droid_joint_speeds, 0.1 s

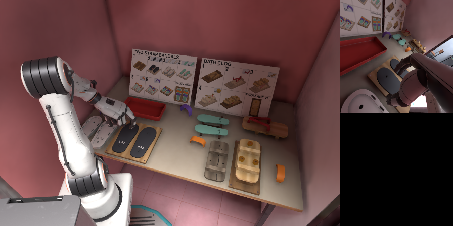R joints -15 9 125 -60 80 108, 468 -28 83, -2 0 -100, -9 -100 1, 88, tips 22 13 177, 34 121 178, 9 122 178, -14 57 93, -30 56 84. Torso joints 460. Base. Camera -343 -293 902, 73 0 -68, -3 -100 -4

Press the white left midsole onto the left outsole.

[-0.14, -0.23, 0.20, -0.14, -0.33, -0.25, 0.35, 0.000, -0.020, 0.000, 0.000, 0.015, 0.000, 0.000, 0.003, 0.009, 0.000, 0.000, 0.000, 0.000, 0.000, 0.000, 0.000, 0.000, 0.000, 0.00]
